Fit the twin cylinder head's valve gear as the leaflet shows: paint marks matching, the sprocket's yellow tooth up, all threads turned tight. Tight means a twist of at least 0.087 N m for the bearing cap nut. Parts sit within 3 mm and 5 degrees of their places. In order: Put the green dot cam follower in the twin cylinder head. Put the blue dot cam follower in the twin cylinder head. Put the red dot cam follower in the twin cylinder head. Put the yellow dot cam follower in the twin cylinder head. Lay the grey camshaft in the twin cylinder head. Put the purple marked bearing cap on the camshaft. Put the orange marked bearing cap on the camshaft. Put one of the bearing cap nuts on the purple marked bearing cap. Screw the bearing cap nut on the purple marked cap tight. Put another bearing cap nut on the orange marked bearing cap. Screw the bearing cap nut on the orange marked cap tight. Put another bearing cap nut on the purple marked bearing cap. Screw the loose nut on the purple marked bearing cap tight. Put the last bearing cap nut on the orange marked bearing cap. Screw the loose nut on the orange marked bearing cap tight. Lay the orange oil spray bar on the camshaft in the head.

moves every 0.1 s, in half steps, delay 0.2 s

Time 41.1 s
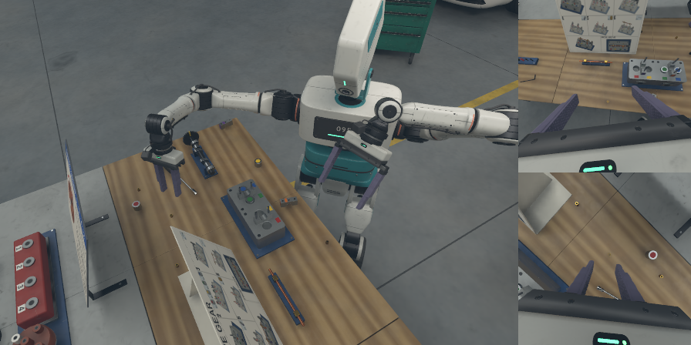C547 R408726439494598480412504547052e436684520 L549692404457582462434500575128e652644416

R402526507498538507500
R402526507498540507500
R401528505498540507500
R405530504497538508500
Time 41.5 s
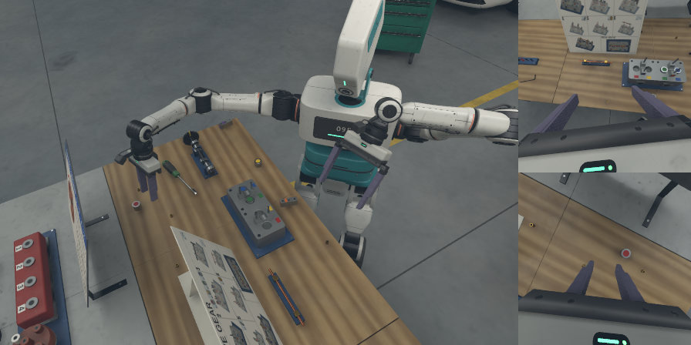C547 R387733441486598484430501571052e436683514 L549692404457582462434500575128e652644416

R429536503497530508500
R456538502498520507500
R478524498
R492506497499502503500
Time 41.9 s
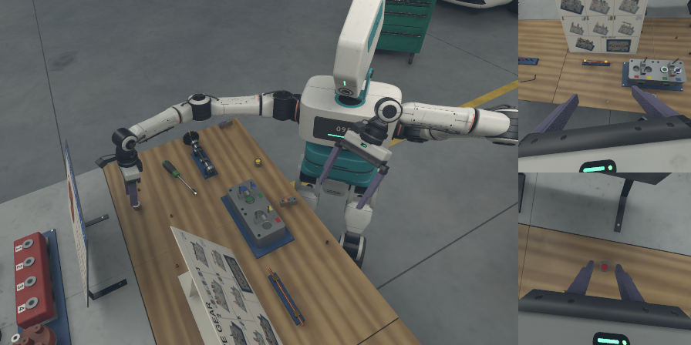C547 R369740443479597488450500587052e436684505 L549692404457582462434500575128e652644416

hold
hold
R510514498
R517528500
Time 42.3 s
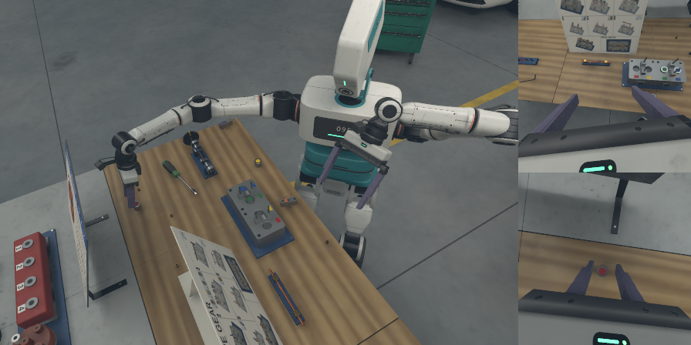C547 R367742443477597488453500588052e436685503 L549692404457582462434500575128e652644416

R511534502
R503532501
R500520500
hold
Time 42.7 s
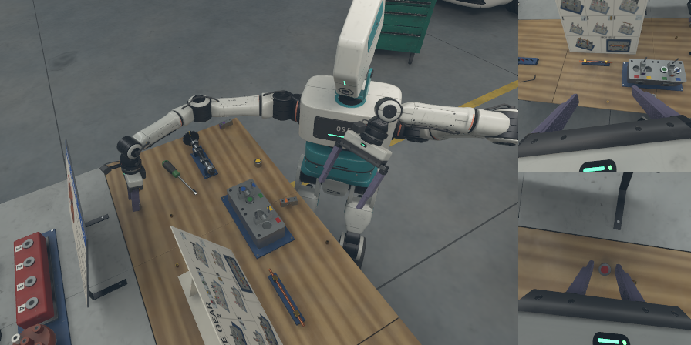C547 R369748443477597488452500588052e436686506 L549692404457582462434500575128e652644416

hold
R500500500498500501460
R500500500498500501460
R500500500500500500460
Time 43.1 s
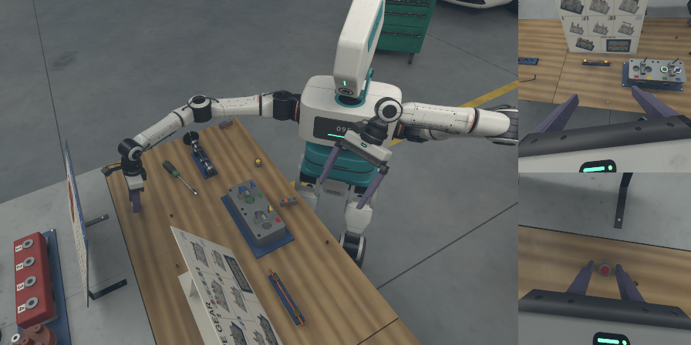C547 R369750443477597488452500588052e436687506 L549692404457582462434500575128e652644416

hold
R500500500500500500465
hold
hold
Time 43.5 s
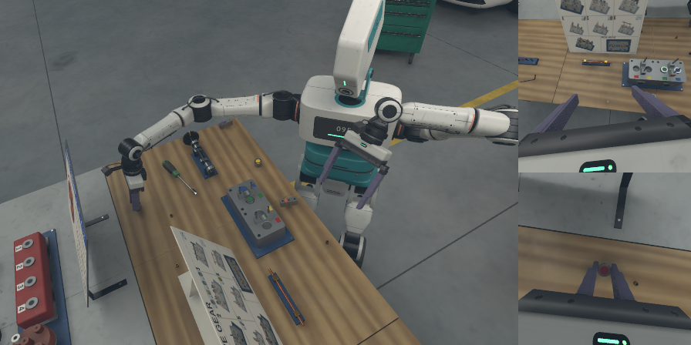C547 R369750443477596487452500588030e436687507 L549692404457582462434500575128e652644416

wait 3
R500482500
R506464498500496500500
R530452489500488500500e501480513
R559450482502480499500
R583456477502470499500
